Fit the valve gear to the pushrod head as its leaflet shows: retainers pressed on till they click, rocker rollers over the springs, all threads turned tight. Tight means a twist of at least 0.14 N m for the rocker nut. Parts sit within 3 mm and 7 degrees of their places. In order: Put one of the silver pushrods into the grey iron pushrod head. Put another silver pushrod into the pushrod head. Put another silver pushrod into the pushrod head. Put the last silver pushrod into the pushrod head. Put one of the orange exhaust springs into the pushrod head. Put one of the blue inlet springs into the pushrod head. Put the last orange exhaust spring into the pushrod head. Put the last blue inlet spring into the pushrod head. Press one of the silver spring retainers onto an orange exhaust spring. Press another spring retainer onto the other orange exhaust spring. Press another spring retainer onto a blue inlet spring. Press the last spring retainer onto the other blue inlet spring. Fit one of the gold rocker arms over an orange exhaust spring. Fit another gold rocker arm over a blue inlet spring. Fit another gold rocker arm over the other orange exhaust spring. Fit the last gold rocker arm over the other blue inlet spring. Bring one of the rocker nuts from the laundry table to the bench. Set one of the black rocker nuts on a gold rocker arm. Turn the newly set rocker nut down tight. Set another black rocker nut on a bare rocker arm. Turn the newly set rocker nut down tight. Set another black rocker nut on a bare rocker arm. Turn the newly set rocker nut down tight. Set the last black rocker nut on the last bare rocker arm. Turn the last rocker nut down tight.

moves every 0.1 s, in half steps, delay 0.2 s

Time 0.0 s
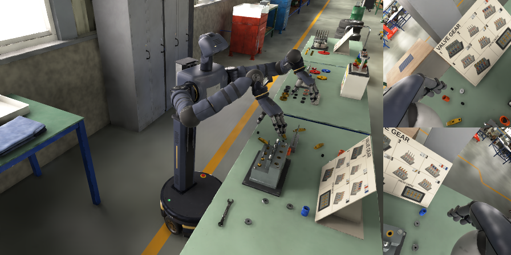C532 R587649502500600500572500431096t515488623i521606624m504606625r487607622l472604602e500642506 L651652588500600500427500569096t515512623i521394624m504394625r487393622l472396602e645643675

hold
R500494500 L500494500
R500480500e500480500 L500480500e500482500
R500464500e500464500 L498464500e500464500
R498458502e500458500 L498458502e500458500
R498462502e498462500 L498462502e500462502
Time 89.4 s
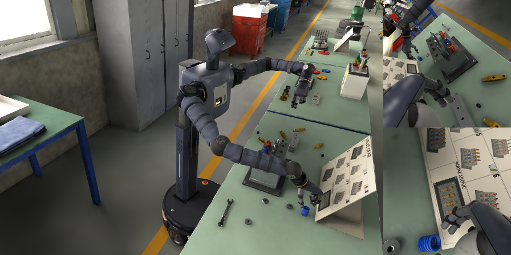C532 R632726463508597477595500531040t515519624i524575626m506574625r490540566l478539560e534671495 L659682622500600500547500588036t515479624i524428626m507428625r490460566l479461560e630647705

R498524502500500500500
R500514500
hold
hold
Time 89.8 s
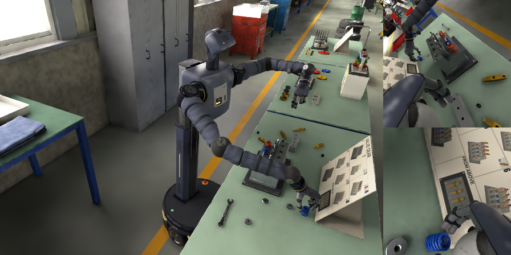C532 R632732463507597477595500531040t515519624i524575626m506574625r490540566l478539560e535674496 L659682622500600500547500588036t515479624i524428626m507428625r490460566l479461560e630647705

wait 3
Rt500506500i500494500m500496500
hold
Rm500496500
Rt500504500i500494500m500496500
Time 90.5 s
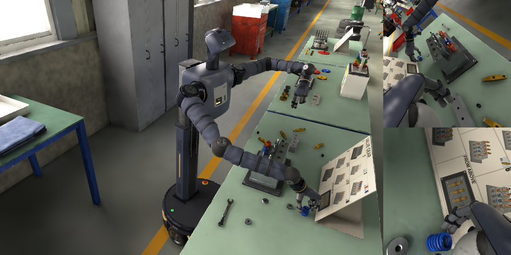C532 R632732463508597477595500531038t515520624i524574626m506574625r490540566l478539560e535674496 L659682622500600500547500588036t515479624i524428626m507428625r490460566l479461560e630647705

Rt500504500i500494500m500496500
Rt500504500i500494500m500496500
Rt500499500i500500499m500496501
Ri500500499m500496500
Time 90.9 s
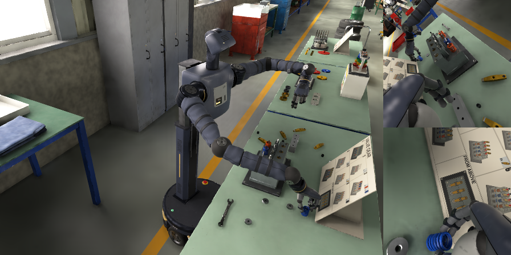C532 R632732463508597477595500531027t515526625i524567626m506568625r490540566l478539560e535674496 L659682622500600500547500588036t515479624i524428626m507428625r490460566l479461560e630647705

Rm500495500
R498500500t500504499i500498500m500499499
Rt500509498i499497499m500498499r500500498l500500498
Rt500510498r500500497l501500497
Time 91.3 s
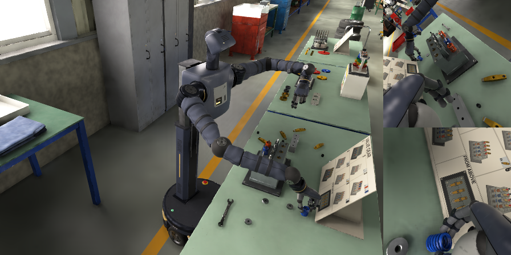C532 R632732463508597477595500531026t515524625i524566625m506564626r490540566l478539560e535674496 L659682622500600500547500588036t515479624i524428626m507428625r490460566l479461560e630647705

R500488500t500508498i499497499
R500466502t501507499r500500497l501501497
R497438506500498500500t501506499m500497499r500500497
R490416513500496500500l500500498
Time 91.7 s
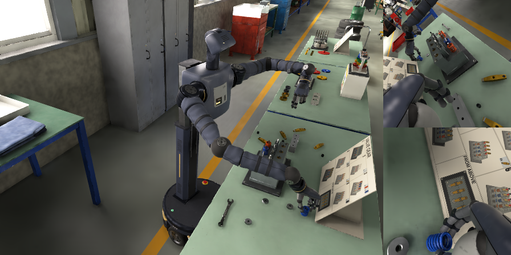C532 R632732463507597477595500531024t515526624i523566625m506565625r490540564l479539557e535674496 L659682622500600500547500588036t515479624i524428626m507428625r490460566l479461560e630647705

R485404528500490500500r500501498l500501498 L498500500
R474402545500484500500e459462469
R466410564500480500500e453466470
R456426581502474502500t500508498i500496499m500496498r500501498l500501499e453474476
